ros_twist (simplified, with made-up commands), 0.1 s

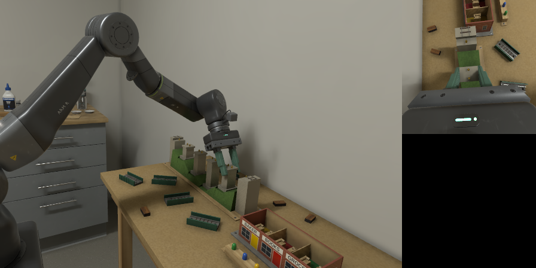R 683 -67 101, -1 -54 -84, -100 2 -1, 39. Base. Camera 159 -662 419, 55 80 -26, 83 -55 6

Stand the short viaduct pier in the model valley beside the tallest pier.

twist: {linear: {x: 0.002, y: 0.000, z: -0.029}, angular: {x: 0.00, y: 0.00, z: 0.00}}
gripper: {position: 0.029}
cmd_vel: {linear: {x: 0.000, y: 0.000}, angular: {z: 0.00}}
